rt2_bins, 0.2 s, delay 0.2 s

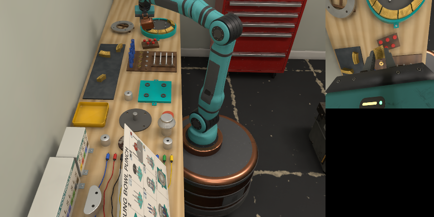R 526 -294 162, 13 -26 -96, -93 -37 -3, 26. Camera -95 1352 1061, 22 -71 -67, -95 -30 1

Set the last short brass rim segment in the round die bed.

0 109 88 128 128 127 115 254
